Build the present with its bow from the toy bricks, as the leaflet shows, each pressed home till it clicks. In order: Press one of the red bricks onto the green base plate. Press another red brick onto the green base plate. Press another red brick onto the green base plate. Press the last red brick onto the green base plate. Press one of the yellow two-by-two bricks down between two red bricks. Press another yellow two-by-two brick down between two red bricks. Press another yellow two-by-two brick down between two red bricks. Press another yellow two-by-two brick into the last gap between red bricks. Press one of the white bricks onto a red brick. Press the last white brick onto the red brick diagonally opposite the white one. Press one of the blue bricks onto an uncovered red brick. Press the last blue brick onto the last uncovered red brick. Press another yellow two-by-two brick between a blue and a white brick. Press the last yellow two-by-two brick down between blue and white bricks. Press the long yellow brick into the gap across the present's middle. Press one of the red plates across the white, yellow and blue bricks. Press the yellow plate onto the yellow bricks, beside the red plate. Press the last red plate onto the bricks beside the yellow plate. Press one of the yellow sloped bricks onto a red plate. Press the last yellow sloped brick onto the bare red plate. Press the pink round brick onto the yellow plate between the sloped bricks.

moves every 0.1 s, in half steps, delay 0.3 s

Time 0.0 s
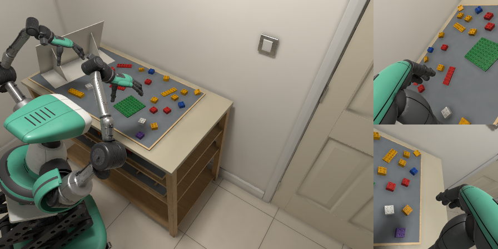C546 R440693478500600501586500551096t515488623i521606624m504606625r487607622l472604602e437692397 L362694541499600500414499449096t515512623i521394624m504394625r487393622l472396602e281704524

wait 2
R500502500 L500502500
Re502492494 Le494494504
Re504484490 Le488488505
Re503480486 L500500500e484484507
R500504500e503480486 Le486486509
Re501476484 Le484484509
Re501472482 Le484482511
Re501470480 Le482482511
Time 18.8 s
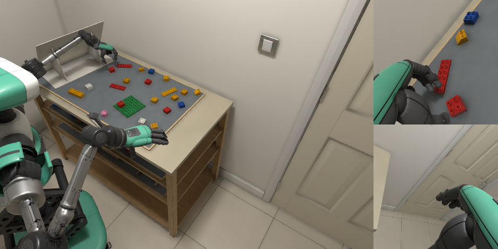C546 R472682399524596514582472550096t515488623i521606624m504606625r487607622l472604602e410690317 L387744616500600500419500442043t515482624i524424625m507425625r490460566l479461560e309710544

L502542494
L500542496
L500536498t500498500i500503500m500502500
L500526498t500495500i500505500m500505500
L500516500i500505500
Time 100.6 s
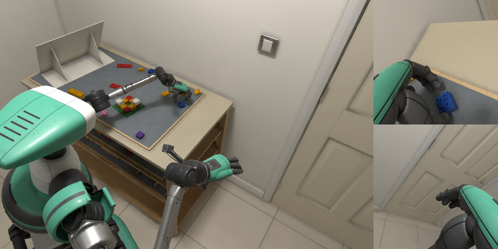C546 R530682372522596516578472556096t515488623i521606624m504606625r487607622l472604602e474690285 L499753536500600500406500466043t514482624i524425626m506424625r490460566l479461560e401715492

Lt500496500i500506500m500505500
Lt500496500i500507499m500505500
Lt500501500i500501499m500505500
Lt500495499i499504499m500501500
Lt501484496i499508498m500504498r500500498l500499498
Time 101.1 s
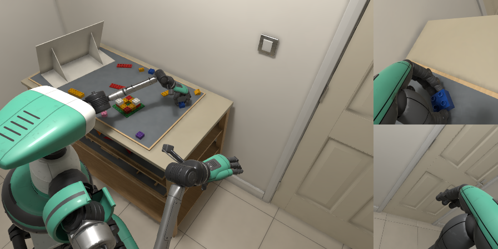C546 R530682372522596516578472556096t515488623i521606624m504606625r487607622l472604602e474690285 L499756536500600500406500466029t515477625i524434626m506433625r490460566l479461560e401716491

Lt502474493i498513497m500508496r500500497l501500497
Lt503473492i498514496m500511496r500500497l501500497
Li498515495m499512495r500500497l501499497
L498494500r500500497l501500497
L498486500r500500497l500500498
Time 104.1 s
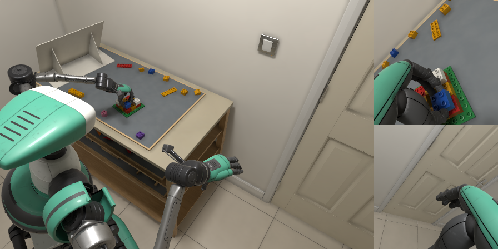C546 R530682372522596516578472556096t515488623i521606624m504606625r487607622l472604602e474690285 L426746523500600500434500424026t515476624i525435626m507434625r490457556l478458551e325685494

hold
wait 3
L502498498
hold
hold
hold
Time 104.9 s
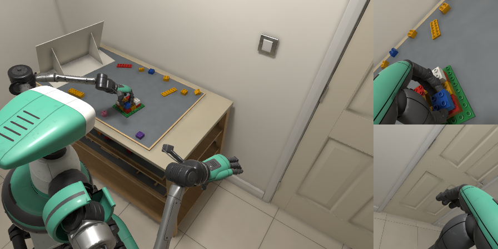C546 R530682372522596516578472556096t515488623i521606624m504606625r487607622l472604602e474689285 L426747523500600500434500425026t515476624i525435626m507434625r490457556l478458551e326686494

L498502500500498498500
L496506500498498498500
L498506500
L498506500498500498500
L498508498
L500508498
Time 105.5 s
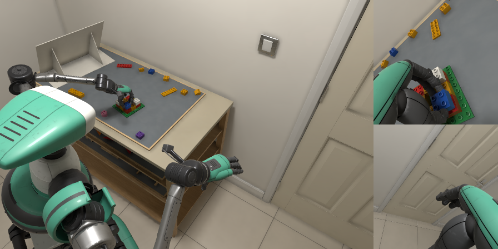C546 R530682372522596516578472556096t515488623i521606624m504606625r487607622l472604602e474689285 L426747523501600499435500424026t515476624i525435626m507434625r490457556l478458551e325685494

L500508500
L500508502
L500510500
L498514500
L498518500
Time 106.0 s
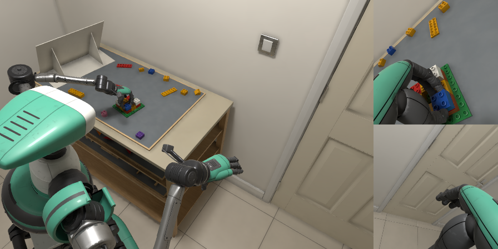C546 R530682372522596516578472556096t515488623i521606624m504606625r487607622l472604602e474690285 L426749522501600498435500424026t516476624i525435626m507434625r490457556l478458551e325685494

L498522500
L498522500498500502500
Lt502473491
hold
hold
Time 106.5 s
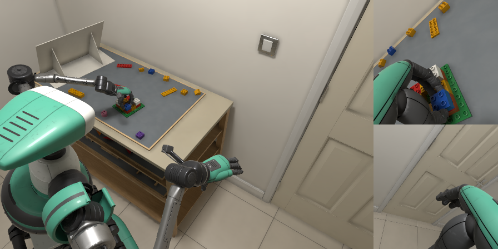C546 R529682371522596516578472556096t515488623i521606624m504606625r487607622l472604602e474689285 L426750522502600499435501424026t516476624i525436625m507435624r490457556l478458551e325685494

L498514500
L498506500
L498500500
L498494500
L500494500
L500494500
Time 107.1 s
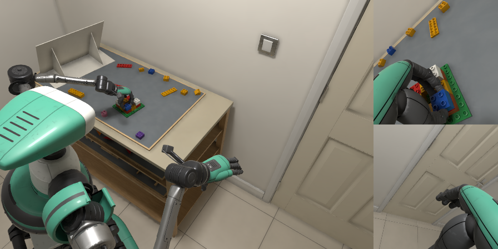C546 R530682371522596516578472556096t515488623i521606624m504606625r487607622l472604602e474690285 L426750522501600499435500424026t515476624i525436625m507435624r490457556l478458551e325685494

hold
hold
L500500500500498500500
L500500500500496500500
L500502500
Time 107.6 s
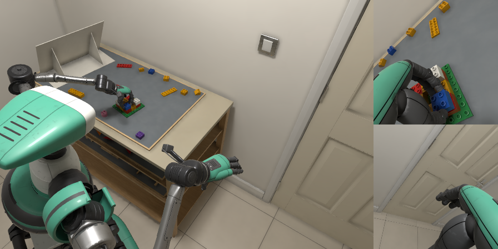C546 R530682372523596516578472556096t515488623i521606624m504606625r487607622l472604602e474689285 L426749522501600498435499424026t514476624i525436625m507434625r490457556l478458551e325685494

L498504500
L498508500
L500510500
L500512498
L500516500500500500500
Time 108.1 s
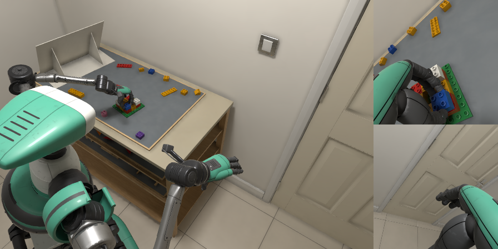C546 R530682372522596516578472556096t515488623i521606624m504606625r487607622l472604602e474689285 L426749523501600498436499423026t514476624i525436625m507434625r490457556l478458551e325685494

L500520500t504474492
L500522500
hold
L500522500
hold
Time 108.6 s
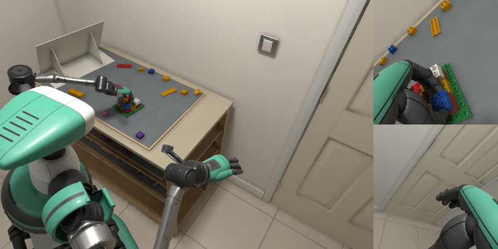C546 R529682371523596516578472556096t515488623i521606624m504606625r487607622l472604602e474689285 L426750523502600499436501423026t514476624i525436625m507435624r490457556l478458551e325686494

hold
L500514500
L500508500
L500500500
L500494498
L500494498
hold
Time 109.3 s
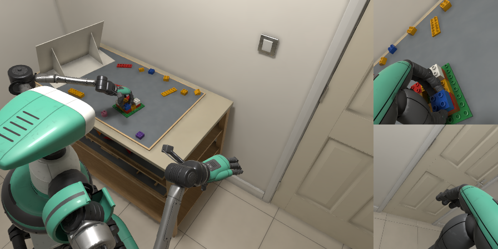C546 R530682371522596516578472556096t515488623i521606624m504606625r487607622l472604602e474690285 L426750523501600499436500423026t514476624i525436625m507435624r490457556l478458551e325686494

hold
hold
L500500502
hold
L500502500
L500504500
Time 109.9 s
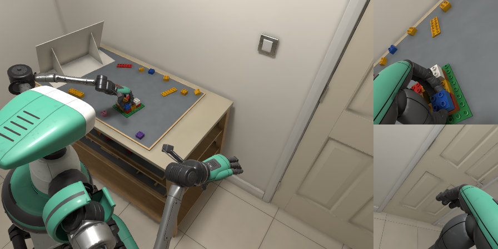C546 R530682372523596516578472556096t515488623i521606624m504606625r487607622l472604602e474689285 L426749522501600499436500423026t514476624i525436625m507435625r490457556l478458551e325685494

L500508500
L500510500
L500512498t502473492
L500516500
L500520500
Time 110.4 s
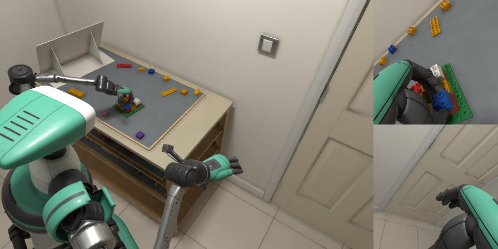C546 R530682372522596516578472556096t515488623i521606624m504606625r487607622l472604602e474689285 L426749523501600499436500423026t514476624i525436625m507435625r490457556l478458551e325685494

L500522500
L498524500
hold
hold
L498516500
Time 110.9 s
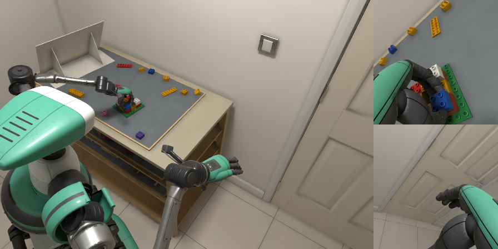C546 R529682371523596516578472556096t515488623i521606624m504606625r487607622l472604602e474689285 L426750523502600499436501423026t513476624i525436625m507435624r490457556l478458551e326686494

L498508500
L500500500
L500494500
hold
hold
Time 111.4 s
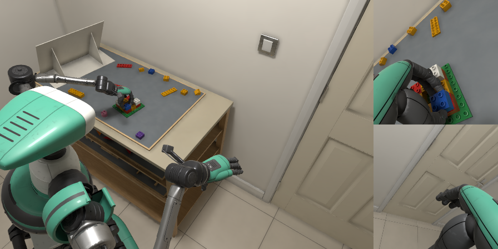C546 R530682372522596516578472556096t515488623i521606624m504606625r487607622l472604602e474690285 L426749523501600499436500423026t513476624i525436625m507435625r490457556l478458551e326686494

L498498498
hold
hold
L500500500500498500500
L500500500502494500500
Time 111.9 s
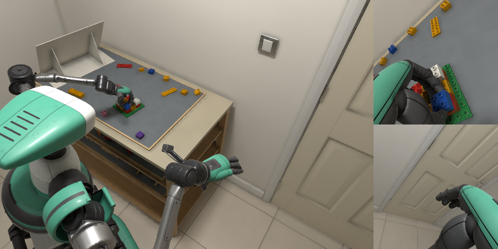C546 R530682372523596516578472556096t515488623i521606624m504606625r487607622l472604602e474690285 L426749522501600499436500423026t513476624i525436625m507434625r490457556l478458551e325685494

L500502500
L500506500
L500508500
L500510500
L500512500
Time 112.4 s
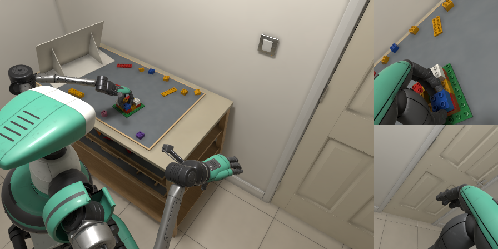C546 R530682372522596516578472556096t515488623i521606624m504606625r487607622l472604602e474689285 L426749522501600500438500421026t513476624i525436625m507434625r490457556l478458551e326686494

L500516500
L498520500
L498520500t505473492
L498518500498500502500
hold
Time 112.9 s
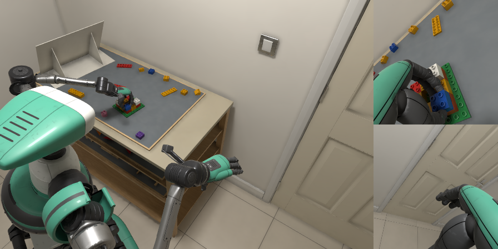C546 R529682371522596516578472556096t515488623i521606624m504606625r487607622l472604602e474689285 L426751522502600500438501421026t513476624i525436625m507435625r490457556l478458551e326687494

hold
L500510500t504480495i498510497m499508497
L498502500t501493499i499503499m500503499
L500502500t500501500i500499500m500499500
L500500500t500501500i500499500
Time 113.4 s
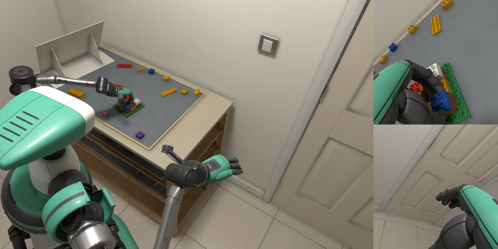C546 R529682371522596516578472556096t515488623i521606624m504606625r487607622l472604602e474690285 L426751522501600500438500421026t513476624i525436625m507434625r490457556l478458551e326687494

L498494500t500501500i500498500m500498500
L498486500t500502500i500498500m500498500
L500472500t501505500i500493500m500495500r500501501l500501501
L500462504t501503500i500493500m500495500r500501502l501503503
L503458516500498500500t501500500r500502506l500501504
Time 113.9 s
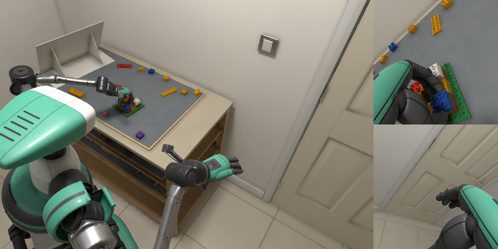C546 R530682372522596516578472556096t515488623i521606624m504606625r487607622l472604602e474690285 L426750523501600499438500421031t513479624i524434625m507432625r490457556l478458551e326687494

L505462534500496500500t501500500i499497500m500497500r500501504l501502504
L508476556500494500500i499497500m500497500r500501507l501501505
L511488576500492500500t501501500
L514498591500490500500r500501503l500500503e541584520
L514506601500488500500r500500501e555582520
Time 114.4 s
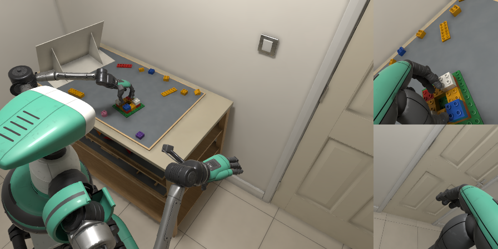C546 R530682372522596516578472556096t515488623i521606624m504606625r487607622l472604602e474689285 L426741528501600499440500420041t514482624i524426625m507426625r490459561l479461555e326687494

L515508603502488500500l500500501
L515508603502488502500
L515508603502488502500
L517510605502488500500
L515508605504488500500
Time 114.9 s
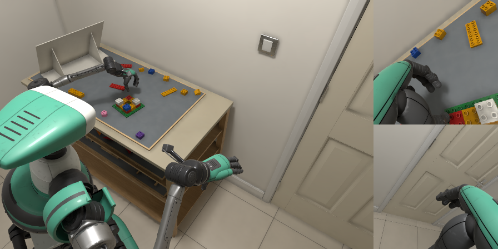C546 R530682372523596516578472556096t515488623i521606624m504606625r487607622l472604602e474690285 L430741553501600499448500415043t515482624i524424625m507424625r490460566l479461559e337706499

L514508601504488502500
L512506592504488502500
L511504576504490500500
L506502556504494500500
L504500536504496500500
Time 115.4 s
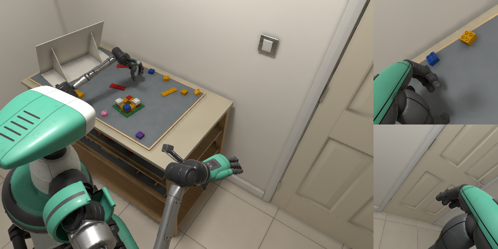C546 R530682372523596516578472556096t515488623i521606624m504606625r487607622l472604602e474690285 L434743580500600498457499410043t515482624i524424625m507424625r490460566l479461559e360714502

L501498518
L498498506
hold
hold
hold
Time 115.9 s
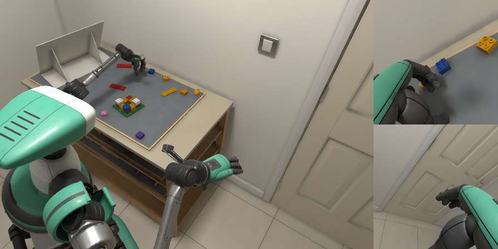C546 R530682372522596516578472556096t515488623i521606624m504606625r487607622l472604602e474690285 L436744590500600500460500408043t515482624i524424625m507424625r490460566l479461559e374710503

hold
B505502500
B513505500
B521508500
B528510500
B533512500
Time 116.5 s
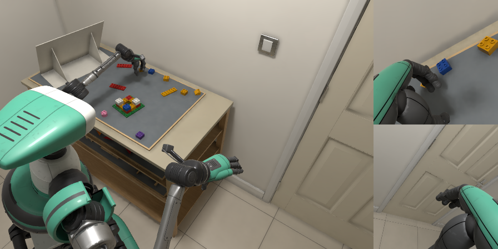C546 R530681373523596516578472556096t515488623i521606624m504606625r487607622l472604602e475690287 L437743592500600501461501408043t515482624i524424625m507424625r490460566l479461559e375710505

B534513501
B532512501
B528511500
B522508500
B513505500
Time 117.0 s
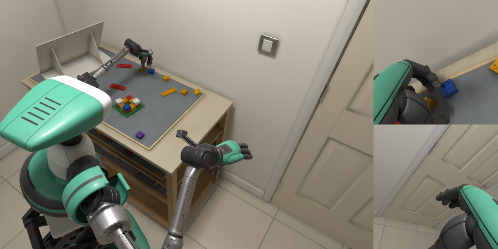C546 R540682387522596516578473556096t515488623i521606624m504606625r487607622l472604602e483690298 L446744606500600500461500408043t515482624i524424625m507424625r490460566l479461559e382710516

hold
hold
hold
hold
hold
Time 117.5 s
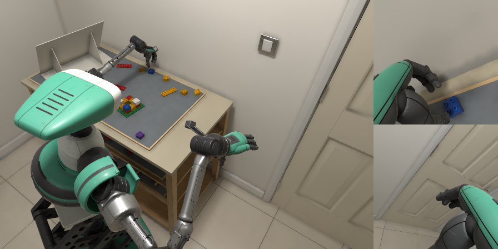C546 R545682394522596516578473556096t515488623i521606624m504606625r487607622l472604602e489690307 L450744612500600500461500408043t515482624i524424625m507424625r490460566l479461559e388710525

hold
hold
hold
L500514500
L500532502
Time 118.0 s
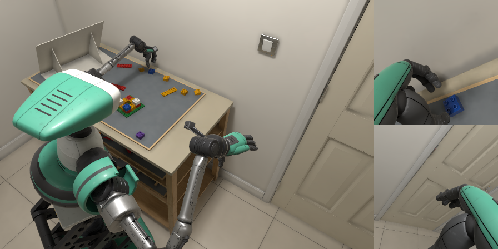C546 R544682394522596516578473556096t515488623i521606624m504606625r487607622l472604602e489690307 L450744612500600500461500408043t515482624i524424625m507424625r490460566l479461559e388710525

L500548502
L500548502t500497500i500503500m499502500
L500542500t500495500i500505500m499504500
L500526500i500505500
L500514500t500496500i500505500m500504500
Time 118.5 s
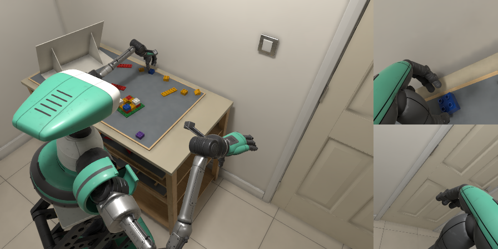C546 R544682394522596516578472556096t515488623i521606624m504606625r487607622l472604602e489690307 L450752613500600500461500408042t515482624i524425625m507425625r490460566l479461559e388713524

Lt500496500i500505500m500504500
Li500505500m500504500
Lt500501500i500501500m500504501
Lm500504501
Lt501495499i500503499m500501499
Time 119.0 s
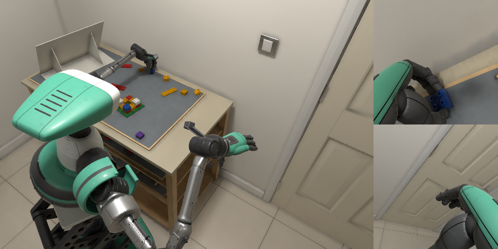C546 R544682394522596516578472556096t515488623i521606624m504606625r487607622l472604602e489690307 L451756613500600500461500408030t515476624i524432626m506431625r490460566l479461559e389714524

Lt501483496i499508498m500504497r500500498l500499498
Lt502475493i499512497m500508496r500500497l501500497
Lt502474492i498513496m500511496r500500497l501499497
L500490500i498514496r500500497l501499498
L500478500r500500497l500500498
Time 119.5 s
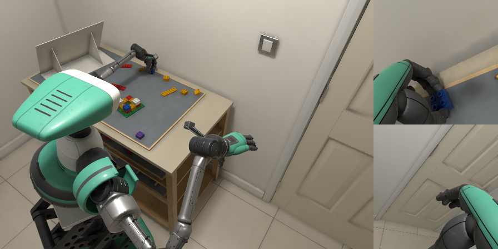C546 R544682394522596516578472556096t515488623i521606624m504606625r487607622l472604602e489690307 L451756613500600500461500408027t515474624i524433625m506433625r490460564l479461558e389714524

L500460498r500500497l500500498
L498446496r500500497l500500498
L493438488500502500500
L491440474498504500500t503476492r500499497l500499498
L482456453498508500500
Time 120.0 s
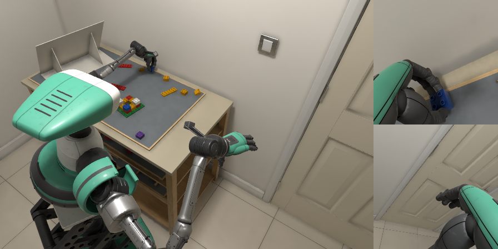C546 R544682394522596516578472556096t515488623i521606624m504606625r487607622l472604602e489690307 L451749613500600500461500408026t515474624i524434625m506433625r490460559l479460554e388712524

L475470433500510500500
L466484417500512500500r499499499l500499499e396506493
L464494405498514500500e389490489
L462498400498516500500
L461498398498516500500r500498499
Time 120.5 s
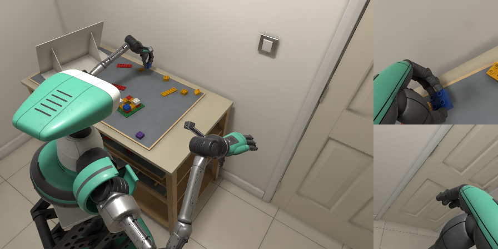C546 R544682394522596516578473556096t515488623i521606624m504606625r487607622l472604602e489690307 L446738601500600501455501410026t515474624i524433625m506433625r490459557l478459552e377713525

L462498400498514500500
L465498397498516500500
L465496395498516500500e430328453
L463498398498514500500
L462502406496512498500
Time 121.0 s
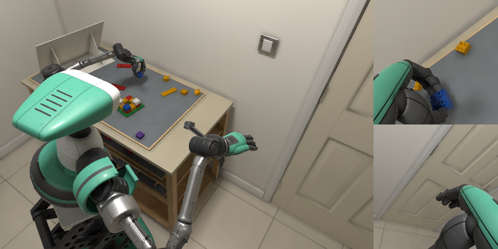C546 R544682394522596516578472556096t515488623i521606624m504606625r487607622l472604602e489690307 L436738575500600501444501417026t515474624i524433625m506433625r490457556l478458551e347701520

L464510413496512498500
L473518433498510498500
L482524453498508500500
L489530474
L496530490
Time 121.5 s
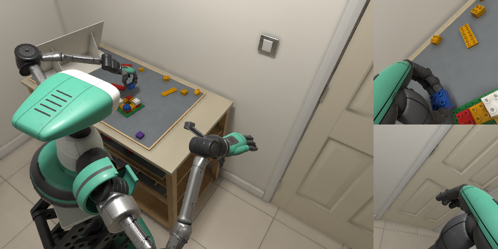C546 R544682394522596516578472556096t515488623i521606624m504606625r487607622l472604602e489690307 L427740549500600501434501425026t515474624i524433625m506433625r490457556l478458551e333666504

L500524496
L500516498
hold
hold
hold
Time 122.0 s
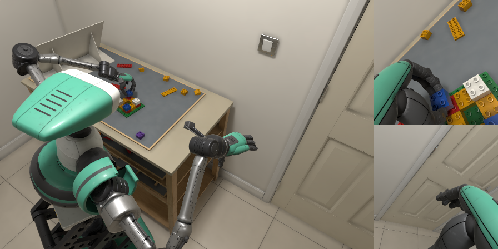C546 R544682394522596516578472556096t515488623i521606624m504606625r487607622l472604602e489690307 L425746545500600500432500426026t515474624i524433625m506433625r490457556l478458551e333665504

L498504500500500498500
L496508498498500494500t504476493
L496508498
L496508498498498496500
L498508498
L500508500
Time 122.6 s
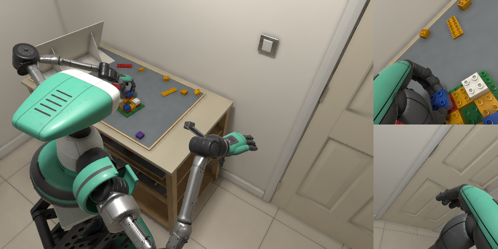C546 R544682394522596516578472556096t515488623i521606624m504606625r487607622l472604602e489690307 L425748545502600499432501426026t515474624i524433625m506433625r490457556l478458551e332665503

L500510500
L500510500
L500512500
L498516500
L498518500
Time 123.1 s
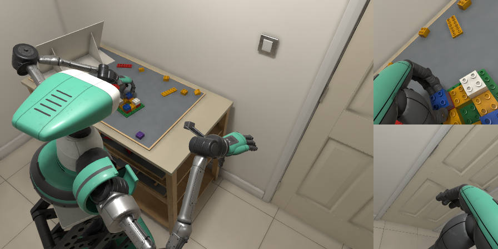C546 R544682394522596516578472556096t515488623i521606624m504606625r487607622l472604602e489690307 L425750545504600498433501426026t516474624i524434625m506433625r490457556l478458551e332666504

L498518500
L498518500
hold
hold
L498508500t501481495i499510498m499508498
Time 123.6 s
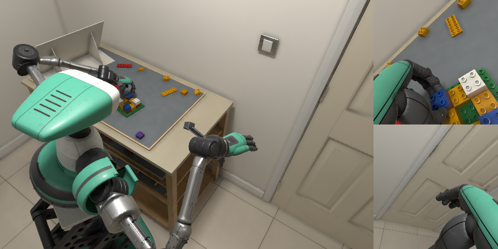C546 R544682393522596516578472556096t515488623i521606624m504606625r487607622l472604602e489689307 L425751545504600499433502426026t515474624i524434625m506433624r490457556l478458551e332667504

L498502500t500494498i500503499m500503499
L500500500t500501500i500500499m501500500
Lt500501500i500499500m500499500
L498492500t500501500i500498500m500498500
L498482500t500502500i500498500m500498500
L502468500t500504500i500495500m500496500r500501501l500501501
